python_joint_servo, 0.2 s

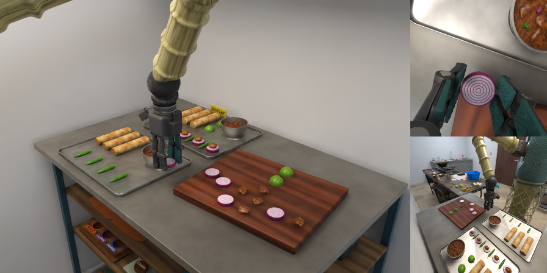R joints 116 34 28 110 -81 -40 -19, 666 -250 93, 0 0 -100, 98 -20 0, 44. Torso joints 799. Base. Camera -115 -866 639, 77 48 -43, 53 -85 0
arm.servo_j([2.022, 0.600, 0.480, 1.928, -1.415, -0.700, -0.330])
arm.gripper.move(0.044)
torso.move(0.799)
base.move(0.000, 0.000, 0.000)

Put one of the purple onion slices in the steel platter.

arm.servo_j([2.000, 0.521, 0.523, 1.928, -1.407, -0.698, -0.249])
arm.gripper.move(0.043)
